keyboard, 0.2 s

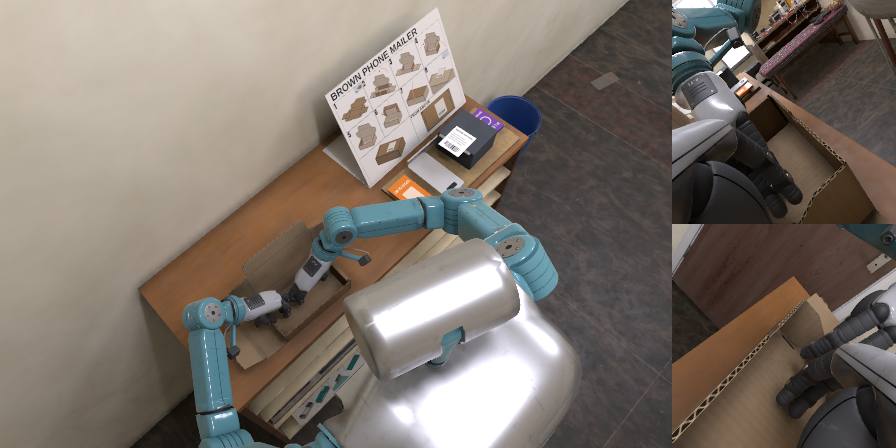R -134 1205 465, -8 99 6, -73 -2 -68, 65, tips 13 6 124, 22 87 125, 4 86 125. L -209 1186 387, 18 98 1, -79 15 -59, 14, tips 11 -32 124, 21 -61 126, 4 -61 125. Base. Camera 1223, -5 88 47, 100 6 0

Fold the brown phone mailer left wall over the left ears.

R> x2 L> d8 r1 s9 x1 thumb 1 -1 0 middle 1 0 1
